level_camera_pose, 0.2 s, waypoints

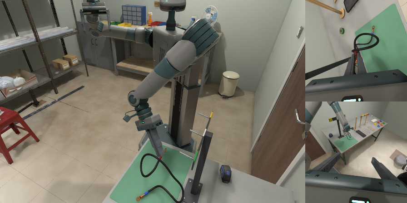R -312 247 1067, 19 66 -73, -97 1 -25, 128. L 39 622 504, 38 76 -53, -59 63 50, 8. Camera 815, 0 57 82, 100 -1 0
R422562517519566427403501475128 L510656376538576447441563550008

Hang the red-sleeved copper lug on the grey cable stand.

L512646374547570446460571558000
